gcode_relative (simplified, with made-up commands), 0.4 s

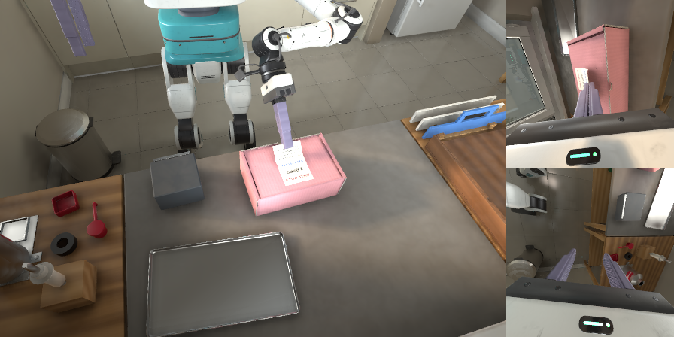R 392 -274 1047, 28 0 -96, 96 2 28, 68. L 621 203 879, 76 12 -64, -63 -10 -77, 0. Base. Camera 1084 37 1473, -55 9 -83, 14 99 2

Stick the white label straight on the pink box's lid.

T2 G91 G1 X-0.6 Y0.1 Z-6.1 A0.0 B-0.1 C-0.5 S13.2
